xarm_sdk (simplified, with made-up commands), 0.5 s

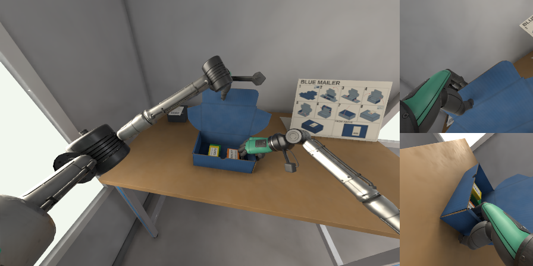R 571 -120 18, 32 2 -95, 9 99 5, 27, tips 15 25 125, 21 66 125, 4 68 125, -12 69 122, -27 71 109. L 657 20 276, 49 -1 -87, -87 2 -49, 16, tips 15 -30 124, 21 -60 126, 4 -61 125, -12 -59 122, -28 -63 110. Base. Camera 129 16 478, 78 15 -61, 18 -98 -2
right.set_servo_cartesian([570.7, -119.5, 18.4, 176.8, 18.3, 173.9])
right.set_gripper_position(237)
right.move_thumb(15.0, 25.2, 124.5)
right.move_index(20.7, 66.1, 125.1)
right.move_middle(3.6, 68.0, 125.1)
right.move_ring(-12.1, 68.9, 121.7)
right.move_little(-27.3, 70.9, 109.5)
left.set_servo_cartesian([656.8, 19.5, 276.2, -150.5, 0.0, -91.2])
left.set_gripper_position(139)
left.move_thumb(15.3, -30.1, 124.1)
left.move_index(21.0, -60.4, 125.5)
left.move_middle(4.4, -61.3, 125.2)
left.move_ring(-12.3, -58.9, 122.0)
left.move_little(-27.6, -62.5, 109.6)
base.move(0.0, 0.0, 0.0)

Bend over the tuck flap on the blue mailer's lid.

right.set_servo_cartesian([570.0, -121.3, 7.1, 178.0, 17.7, 174.3])
right.set_gripper_position(272)
right.move_thumb(14.9, 25.1, 124.5)
right.move_index(22.7, 74.1, 126.1)
right.move_little(-27.4, 71.5, 109.4)
left.set_servo_cartesian([658.7, 19.4, 275.2, -150.6, 0.0, -91.2])
left.set_gripper_position(0)
left.move_thumb(15.3, -34.8, 124.1)
left.move_index(21.1, -50.9, 125.7)
left.move_middle(4.4, -51.6, 125.3)
left.move_ring(-12.3, -51.3, 122.0)
left.move_little(-27.9, -56.5, 108.8)
base.move(0.0, 0.1, 0.0)
